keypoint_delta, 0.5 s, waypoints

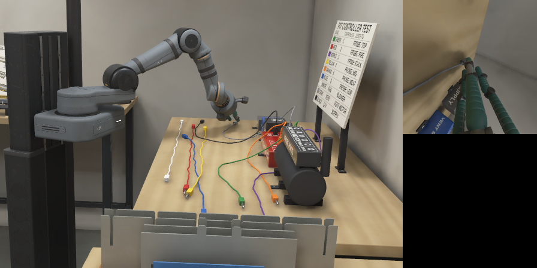R 160 447 2197, 32 50 81, -72 -43 55, 28. Base. Camera 1347, 1 23 97, 100 -3 0

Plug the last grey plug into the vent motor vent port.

R505518509501498502501498501 B500500500
